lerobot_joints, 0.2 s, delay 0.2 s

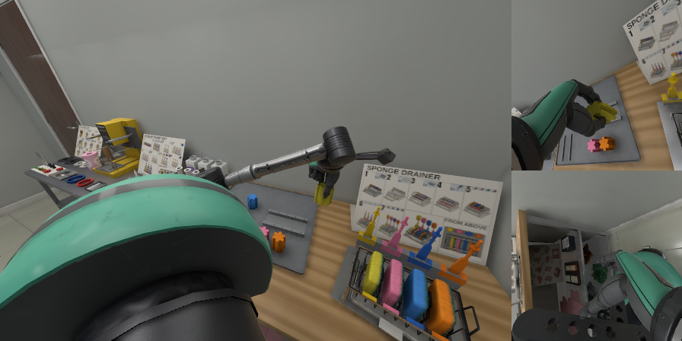R joints -50 -10 30 82 112 -61 -14, 73 -222 701, 55 83 -9, 57 -45 -69, 96, tips 15 -12 123, 21 106 124, 4 106 125, -13 107 122, -28 104 102. L joints 34 65 -19 124 36 -109 76, 442 380 1098, 3 4 -100, -64 -77 -5, 23, tips 16 -27 124, 23 -65 125, 7 -65 124, -10 -42 56, -22 -42 51. Torso joints 337. Base. Head 63 28. Camera 60 82 1420, 38 79 -49, 89 -45 -4
{"right_j1.pos": -49.8, "right_j2.pos": -9.6, "right_j3.pos": 30.0, "right_j4.pos": 81.8, "right_j5.pos": 111.6, "right_j6.pos": -61.1, "right_j7.pos": -14.4, "right_grip.pos": 100, "right_thumb_x.pos": 15.0, "right_thumb_y.pos": -12.1, "right_thumb_z.pos": 123.0, "right_index_x.pos": 21.1, "right_index_y.pos": 105.7, "right_index_z.pos": 124.2, "right_middle_x.pos": 4.0, "right_middle_y.pos": 106.4, "right_middle_z.pos": 125.3, "right_ring_x.pos": -12.5, "right_ring_y.pos": 106.7, "right_ring_z.pos": 121.6, "right_little_x.pos": -28.2, "right_little_y.pos": 104.4, "right_little_z.pos": 102.2, "left_j1.pos": 33.7, "left_j2.pos": 65.1, "left_j3.pos": -18.9, "left_j4.pos": 123.6, "left_j5.pos": 36.5, "left_j6.pos": -109.5, "left_j7.pos": 76.1, "left_grip.pos": 24, "left_thumb_x.pos": 15.8, "left_thumb_y.pos": -26.8, "left_thumb_z.pos": 123.6, "left_index_x.pos": 23.0, "left_index_y.pos": -64.6, "left_index_z.pos": 124.6, "left_middle_x.pos": 7.1, "left_middle_y.pos": -65.3, "left_middle_z.pos": 124.3, "left_ring_x.pos": -10.1, "left_ring_y.pos": -42.1, "left_ring_z.pos": 56.3, "left_little_x.pos": -21.8, "left_little_y.pos": -41.5, "left_little_z.pos": 51.3, "t1.pos": 336.6, "forward.pos": 0.0, "left.pos": 0.0, "turn_left.pos": 0.0, "pan.pos": 62.9, "tilt.pos": 28.0}

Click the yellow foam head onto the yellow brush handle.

{"right_j1.pos": -49.9, "right_j2.pos": -9.6, "right_j3.pos": 30.0, "right_j4.pos": 81.9, "right_j5.pos": 111.6, "right_j6.pos": -61.1, "right_j7.pos": -14.4, "right_grip.pos": 100, "right_thumb_x.pos": 14.9, "right_thumb_y.pos": -12.0, "right_thumb_z.pos": 123.1, "right_index_x.pos": 21.1, "right_index_y.pos": 105.6, "right_index_z.pos": 124.3, "right_middle_x.pos": 3.9, "right_middle_y.pos": 106.3, "right_middle_z.pos": 125.3, "right_ring_x.pos": -12.6, "right_ring_y.pos": 106.7, "right_ring_z.pos": 121.6, "right_little_x.pos": -28.2, "right_little_y.pos": 104.3, "right_little_z.pos": 102.2, "left_j1.pos": 65.8, "left_j2.pos": 50.0, "left_j3.pos": -45.1, "left_j4.pos": 105.5, "left_j5.pos": 34.2, "left_j6.pos": -115.4, "left_j7.pos": 78.5, "left_grip.pos": 9, "left_thumb_x.pos": 17.8, "left_thumb_y.pos": -53.8, "left_thumb_z.pos": 114.3, "left_index_x.pos": 21.6, "left_index_y.pos": -51.4, "left_index_z.pos": 120.4, "left_middle_x.pos": 6.0, "left_middle_y.pos": -52.1, "left_middle_z.pos": 119.1, "left_ring_x.pos": -10.5, "left_ring_y.pos": -41.6, "left_ring_z.pos": 56.7, "left_little_x.pos": -21.1, "left_little_y.pos": -40.7, "left_little_z.pos": 52.1, "t1.pos": 336.1, "forward.pos": 0.1, "left.pos": -0.1, "turn_left.pos": 0.0, "pan.pos": 62.8, "tilt.pos": 28.0}
